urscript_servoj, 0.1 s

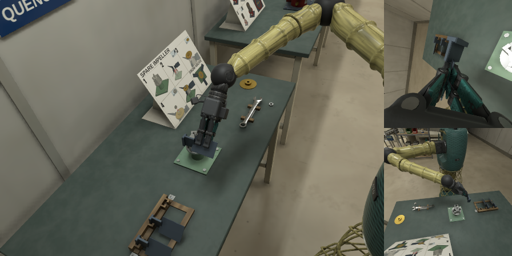R joints 104 56 70 115 122 39 49, 694 -94 210, 10 72 -69, -9 -69 -72, 3. Torso joints 689. Camera 427 544 949, 31 -65 -69, -93 -35 -8
servoj([1.8073, 0.9781, 1.2238, 2.0017, 2.1330, 0.6879, 0.8480])
rq_move(249)
set_torso([0.689])

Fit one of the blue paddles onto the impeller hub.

servoj([1.8139, 1.0788, 1.2221, 2.0147, 2.1592, 0.7602, 0.7701])
rq_move(255)
